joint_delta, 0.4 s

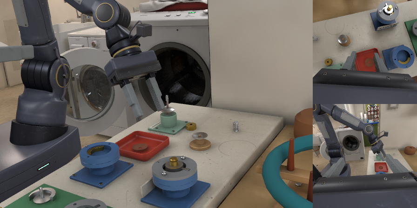R joints 13 15 5 95 55 96 68, 399 -116 274, -18 97 -15, 98 17 -3, 110. L joints -73 29 -76 115 34 31 139, 481 148 98, 50 -15 -85, -29 -96 0, 46. Torso joints 435. Camera 975 -435 368, -60 74 -32, 79 60 -8

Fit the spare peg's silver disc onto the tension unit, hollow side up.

R500499500500500500500500 L701557591375551529466500
